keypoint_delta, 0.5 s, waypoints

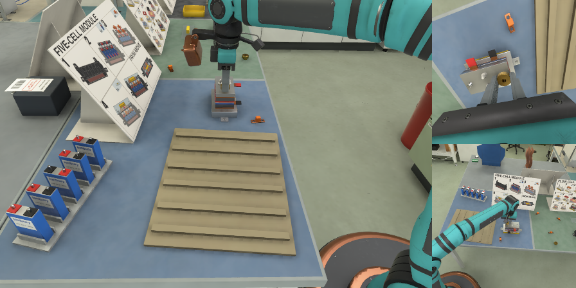R 38 440 787, 0 100 0, -3 0 -100, 25. Base. Camera 541, 1 65 76, 100 -2 0

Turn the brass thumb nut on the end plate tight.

R501500500531501469465501530 B500499500
